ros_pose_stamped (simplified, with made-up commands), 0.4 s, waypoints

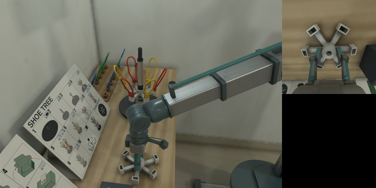R 739 300 34, 0 0 -100, 4 100 0, 44. Base. Camera 652 834 749, 12 -80 -59, -99 -14 -1
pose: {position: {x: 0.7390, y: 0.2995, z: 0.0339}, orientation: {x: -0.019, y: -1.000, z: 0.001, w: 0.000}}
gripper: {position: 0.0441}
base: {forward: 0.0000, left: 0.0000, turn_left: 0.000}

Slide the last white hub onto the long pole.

pose: {position: {x: 0.7519, y: 0.2270, z: 0.1828}, orientation: {x: -0.074, y: -0.997, z: 0.000, w: 0.000}}
gripper: {position: 0.0343}
